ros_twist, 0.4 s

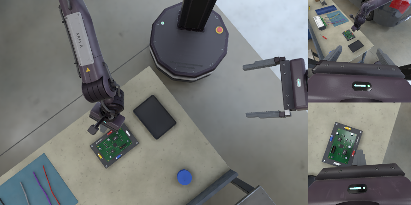R 644 -332 871, 44 -26 -86, -38 -92 9, 0. L 496 83 1179, 14 -82 -56, -99 -14 -5, 110. Camera 623 -134 1773, -11 -3 -99, -13 99 -1

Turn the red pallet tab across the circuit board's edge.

right_twist: {linear: {x: 0.004, y: 0.000, z: -0.016}, angular: {x: 0.00, y: 0.00, z: 0.00}}
right_gripper: {position: 0.000}
left_twist: {linear: {x: 0.000, y: 0.000, z: 0.000}, angular: {x: 0.00, y: 0.00, z: 0.00}}
left_gripper: {position: 0.110}
